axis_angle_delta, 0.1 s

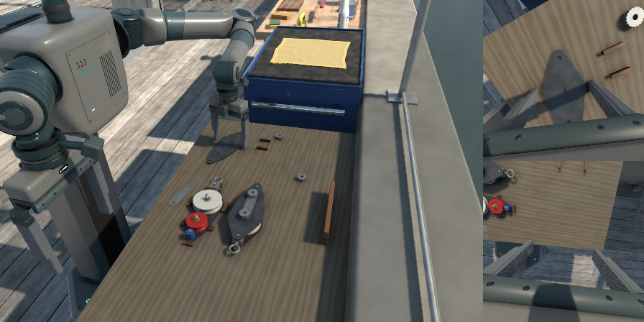R 410 -470 263, 0 0 -100, 0 -100 0, 128. L 421 221 12, 0 0 -100, 97 -24 0, 108. Base. Camera 834 -784 739, -28 75 -60, 95 32 -4

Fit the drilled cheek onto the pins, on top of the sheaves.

right position: 0.0 0.0 0.0; rotation: -0.50 -0.87 0.01 0.1
left position: 0.0 0.0 -0.1; rotation: -0.70 -0.67 0.25 0.1; gripper: 10.8
base: 0.0 0.0 0.0
